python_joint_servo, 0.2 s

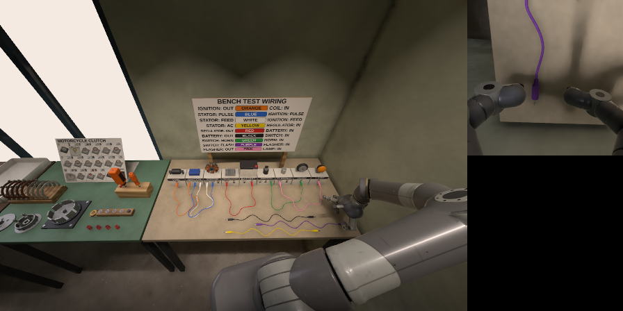R joints 94 57 38 99 -60 48 -33, 303 -513 57, 4 0 -100, 98 -19 4, 40, tips 0 -33 158, 30 122 159, 0 31 160, -30 123 159. Torso joints 832. Base. Camera 20 137 907, 71 -17 -68, -23 -97 0
arm.servo_j([1.642, 0.990, 0.667, 1.721, -1.056, 0.836, -0.576])
arm.gripper.move(0.040)
arm.move_thumb(0.000, -0.033, 0.158)
arm.move_index(0.030, 0.122, 0.159)
arm.move_middle(0.000, 0.031, 0.160)
arm.move_ring(-0.030, 0.123, 0.159)
torso.move(0.832)
base.move(0.000, 0.000, 0.000)

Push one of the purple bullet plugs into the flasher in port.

arm.servo_j([1.638, 1.022, 0.634, 1.706, -1.070, 0.797, -0.524])
arm.move_thumb(0.000, -0.034, 0.159)
arm.move_index(0.030, 0.126, 0.156)
arm.move_middle(0.000, 0.030, 0.160)
arm.move_ring(-0.030, 0.125, 0.157)
